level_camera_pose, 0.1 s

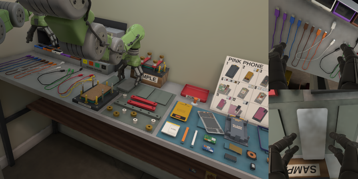R 28 460 984, 0 100 0, -89 0 45, 79, tips 18 -48 147, 18 47 147, -18 48 146, -18 -47 147. L -503 352 1151, 0 100 0, 100 0 -5, 126, tips 18 74 147, 18 -74 147, -18 -74 147, -18 74 147. Base. Camera 498, 5 46 88, 99 -11 0
R507615496500600500411500545079t500500500i500500500m500500500r500500500 L374588538500600500600500495126t500500500i500500500m500500500r500500500 B500500500

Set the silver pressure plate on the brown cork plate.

R507619496500600500411500545080t500501500i500501500
